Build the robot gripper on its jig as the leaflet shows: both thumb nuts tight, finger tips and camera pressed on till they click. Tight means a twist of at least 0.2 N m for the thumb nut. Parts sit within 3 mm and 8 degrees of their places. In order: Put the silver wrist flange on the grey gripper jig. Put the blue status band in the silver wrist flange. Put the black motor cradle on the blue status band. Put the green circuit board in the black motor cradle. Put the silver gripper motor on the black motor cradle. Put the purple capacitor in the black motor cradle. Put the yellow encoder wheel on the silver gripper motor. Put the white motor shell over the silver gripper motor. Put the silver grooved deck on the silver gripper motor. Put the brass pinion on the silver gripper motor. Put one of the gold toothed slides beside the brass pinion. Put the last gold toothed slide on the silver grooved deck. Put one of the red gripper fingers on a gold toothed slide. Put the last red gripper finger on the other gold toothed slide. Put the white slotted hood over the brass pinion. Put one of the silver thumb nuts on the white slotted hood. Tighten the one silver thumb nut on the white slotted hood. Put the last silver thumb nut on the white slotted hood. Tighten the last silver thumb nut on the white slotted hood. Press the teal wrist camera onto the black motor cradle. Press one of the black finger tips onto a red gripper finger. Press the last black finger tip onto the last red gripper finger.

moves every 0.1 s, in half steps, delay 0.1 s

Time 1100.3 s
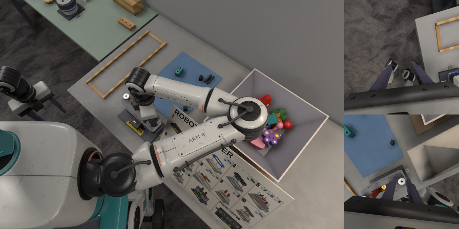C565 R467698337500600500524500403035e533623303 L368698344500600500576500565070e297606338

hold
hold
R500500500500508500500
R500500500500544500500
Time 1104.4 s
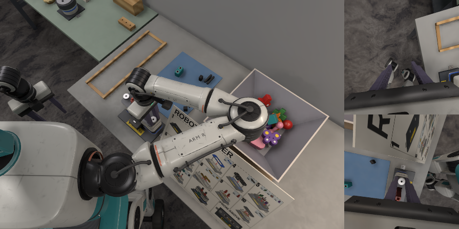C565 R467698337500600500424500436025e533623303 L368698344500600500576500565070e297607338

R500500500500604500500
R500500500500604500500e503496497
R500500500500596500510
R500500500500560500500
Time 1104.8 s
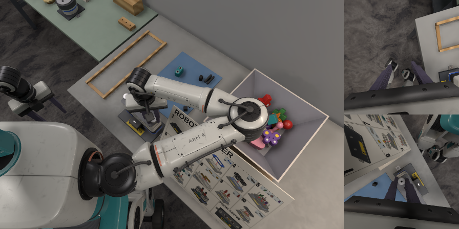C565 R467698337500600500400500507025e533623303 L368698344500600500576500565070e297607338

hold
hold
hold
hold
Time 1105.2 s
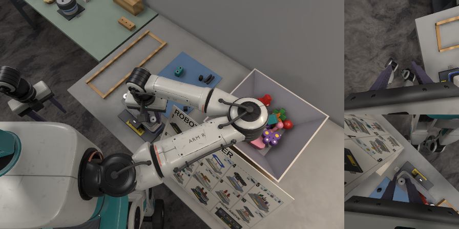C565 R467698337500600500401500516035e533623303 L368698344500600500576500565070e297607338

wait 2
R500500500500456500500
R500500500500412500500
R500500500500398500500e500496500
R500500500500398500500
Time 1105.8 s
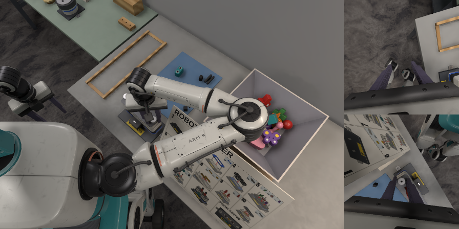C565 R467698337500600500404500474035e533623303 L368698344500600500576500565070e297607338

R500500500500398500500
R500500500500396500500
R500500500500396500500e500498500
R500500500500398500500
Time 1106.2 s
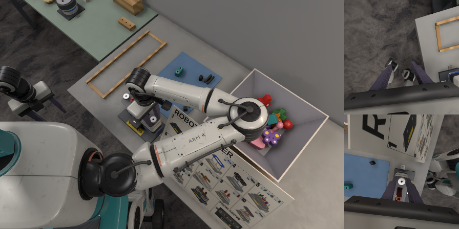C565 R467698337500600500451500413035e533623303 L368698344500600500576500565070e297606338

R500500500500398500500
R500500500500404500483
R500500500500440500500
hold
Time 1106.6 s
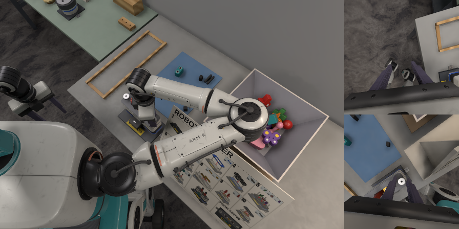C565 R467698337500600500521500402035e534624303 L368699344500600500576500565070e297606338

hold
R500500500498500499500
hold
R500500500500508500500
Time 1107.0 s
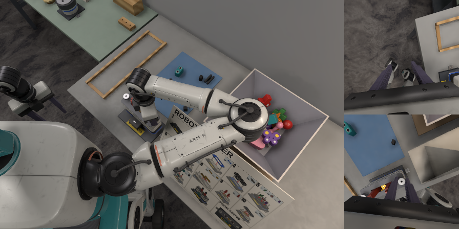C565 R467698337500600500524500403025e533623303 L368698344500600500576500565070e297606338

R500500500500544500490e503492497
R500500500500582500500
R500500500500600500500
R500500500500604500500
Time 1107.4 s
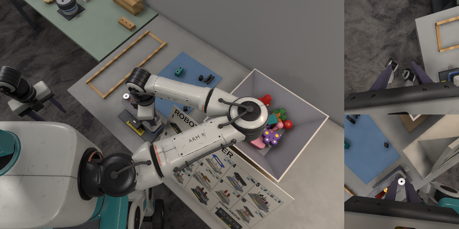C565 R467698337500600500482500402024e533623303 L368698344500600500576500565070e297606338

R500500500500604500500
R500500500500602500500e498496501
R500500500500602500500
R500500500500604500500
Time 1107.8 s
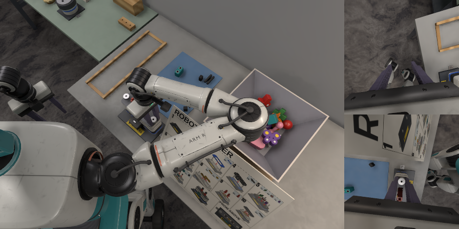C565 R467698337500600500418500443024e533623303 L368698344500600500576500565070e297607338

R500500500500604500500
R500500500501596498511e502496501
R500500500501558498500
R500500500500520500500
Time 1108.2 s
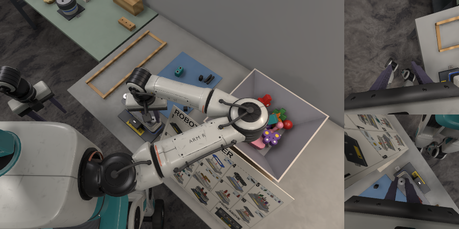C565 R467698337500600500401500512024e533623303 L368698344500600500576500565070e297607338

hold
hold
hold
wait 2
R500500500500456500500
